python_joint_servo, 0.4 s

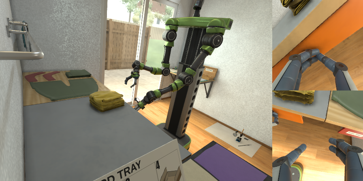R joints 29 -10 114 43 -100 42, 477 -318 897, 60 -5 -80, 20 -96 20, 60, tips 0 -39 146, 12 38 147, -12 38 147. L joints -27 19 47 28 -35 34, 645 -46 742, 84 -7 -54, -44 -67 -59, 0, tips 0 4 144, 12 -4 145, -12 -4 146. Torso joints 678. Base. Camera 1382 752 1382, -64 -67 -36, -75 65 12
right.servo_j([0.507, -0.167, 1.984, 0.745, -1.746, 0.740])
right.gripper.move(0.060)
right.move_thumb(0.000, -0.039, 0.146)
right.move_index(0.012, 0.038, 0.147)
right.move_middle(-0.012, 0.038, 0.147)
left.servo_j([-0.463, 0.333, 0.821, 0.492, -0.618, 0.594])
left.gripper.move(0.000)
left.move_thumb(0.000, 0.004, 0.144)
left.move_index(0.012, -0.004, 0.145)
left.move_middle(-0.012, -0.004, 0.146)
torso.move(0.678)
base.move(0.000, 0.000, 0.000)

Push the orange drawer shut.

right.servo_j([0.506, -0.166, 1.982, 0.744, -1.746, 0.741])
right.move_index(0.012, 0.038, 0.146)
left.servo_j([-0.459, 0.355, 0.788, 0.503, -0.611, 0.580])
left.move_index(0.012, -0.006, 0.146)
